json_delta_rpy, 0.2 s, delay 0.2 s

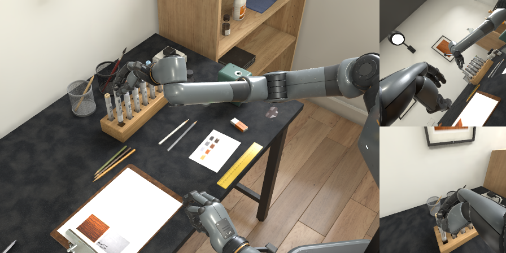R 758 -407 197, 67 8 -73, 14 -99 2, 7, tips 16 35 123, 25 58 124, 6 58 124, -14 43 56. L 585 30 176, 56 -59 -58, -17 61 -78, 40, tips 17 -18 123, 26 -75 124, 6 -75 124, -13 -40 66. Camera 663 602 1075, -8 -69 -72, -99 12 0

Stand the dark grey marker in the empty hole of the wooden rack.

{"right": {"position": {"x": -0.3, "y": -1.1, "z": -6.9}, "rotation": {"roll": -0.5, "pitch": 0.1, "yaw": 0.0}, "grip": 0.00}}
